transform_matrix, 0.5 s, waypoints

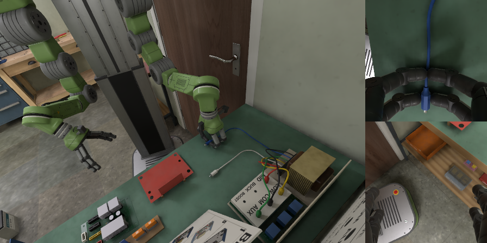R 364 -105 53, 18 52 -83, 92 -38 -4, 126, tips 18 -74 147, 18 74 147, -18 74 147, -18 -74 147. L 441 334 -1, 0 0 -100, 93 36 0, 0, tips 19 8 132, 18 -7 133, -18 -14 131, -18 14 131. Base. Camera 889 209 560, -74 4 -67, 23 95 -19
right matrix: 0.339 0.923 0.183 0.364 0.761 -0.383 0.524 -0.105 0.554 -0.038 -0.832 0.053; gripper: 0.126; thumb: 0.018 -0.074 0.147; index: 0.018 0.074 0.147; middle: -0.018 0.074 0.147; ring: -0.018 -0.074 0.147
left matrix: -0.359 0.933 0.002 0.441 0.933 0.359 0.005 0.334 0.004 0.003 -1.000 -0.001; gripper: 0.000; thumb: 0.019 0.008 0.132; index: 0.018 -0.007 0.133; middle: -0.018 -0.014 0.131; ring: -0.018 0.014 0.131
base: 0.000 0.000 0.000

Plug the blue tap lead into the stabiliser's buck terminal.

right matrix: 0.339 0.923 0.183 0.365 0.761 -0.383 0.524 -0.105 0.554 -0.038 -0.832 0.053
left matrix: -0.359 0.933 0.001 0.441 0.933 0.359 0.003 0.334 0.002 0.002 -1.000 -0.002; thumb: 0.019 -0.012 0.115; index: 0.018 0.023 0.106; middle: -0.018 0.016 0.109; ring: -0.018 -0.015 0.109
